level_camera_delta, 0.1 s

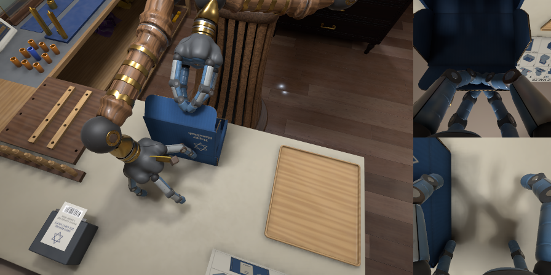R -137 701 251, 35 94 2, -80 31 -52, 180, tips 0 -100 179, 100 0 179, 0 100 179, -100 0 179. L -54 496 366, -21 56 -80, 78 58 21, 4, tips 0 10 176, 12 0 176, -2 -13 177, -13 -2 177. Base. Camera 1555, -1 88 48, 100 2 0

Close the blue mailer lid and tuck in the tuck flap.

R500500500500500500501t500500500i500500501m500500500r500500501 L501517502482500505496t500494496i488499493m504514492r513505492 B500500500
